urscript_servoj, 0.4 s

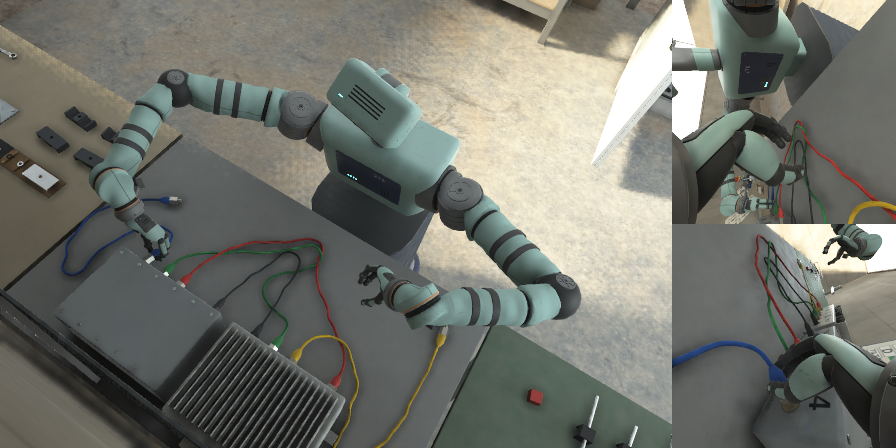R joints 95 87 -83 84 -59 74 65, 577 -328 54, 27 5 -96, -7 100 4, 13, tips 13 26 104, 20 52 105, 5 51 105. L joints 98 88 -63 116 -57 86 46, 420 155 156, 28 -44 -85, 84 54 0, 34, tips 13 -16 104, 20 -62 105, 5 -63 105. Torso joints 138. Base. Camera 877 270 1141, -49 -22 -85, -54 84 9
servoj([1.6554, 1.5208, -1.4448, 1.4719, -1.0277, 1.2913, 1.1356]) # right
rq_move(212) # right
set_thumb([0.013, 0.026, 0.104]) # right
set_index([0.020, 0.052, 0.105]) # right
set_middle([0.005, 0.051, 0.105]) # right
servoj([1.7055, 1.5277, -1.0976, 2.0315, -0.9863, 1.4985, 0.7960]) # left
rq_move(146) # left
set_thumb([0.013, -0.016, 0.104]) # left
set_index([0.020, -0.062, 0.105]) # left
set_middle([0.005, -0.063, 0.105]) # left
set_torso([0.138])
set_base([0.000, 0.000, 0.0000])

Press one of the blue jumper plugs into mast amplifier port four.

servoj([1.6601, 1.4846, -1.4451, 1.4171, -1.0346, 1.3114, 1.1209]) # right
rq_move(254) # right
set_thumb([0.016, 0.044, 0.098]) # right
set_index([0.019, 0.045, 0.103]) # right
set_middle([0.004, 0.041, 0.101]) # right
servoj([1.7053, 1.5204, -1.1004, 2.0227, -0.9898, 1.5012, 0.7936]) # left
rq_move(145) # left
set_thumb([0.012, -0.016, 0.104]) # left
set_index([0.020, -0.063, 0.105]) # left
set_middle([0.006, -0.063, 0.105]) # left
set_base([0.000, 0.000, 0.0001])
